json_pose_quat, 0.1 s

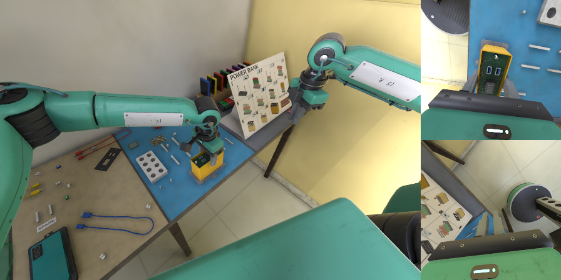R 437 -437 213, 0 0 -100, -99 14 0, 11. L 474 -139 79, 1 -1 -100, 93 37 0, 54. Base. Camera 130 -29 559, 65 -23 -73, -33 -94 0
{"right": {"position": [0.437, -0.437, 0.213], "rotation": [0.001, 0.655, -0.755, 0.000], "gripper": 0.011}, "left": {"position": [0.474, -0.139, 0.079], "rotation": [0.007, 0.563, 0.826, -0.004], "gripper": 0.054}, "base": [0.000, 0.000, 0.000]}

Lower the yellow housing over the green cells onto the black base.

{"right": {"position": [0.437, -0.437, 0.212], "rotation": [0.002, 0.655, -0.755, 0.001]}, "left": {"position": [0.475, -0.139, 0.078], "rotation": [0.006, 0.563, 0.826, -0.003], "gripper": 0.064}}
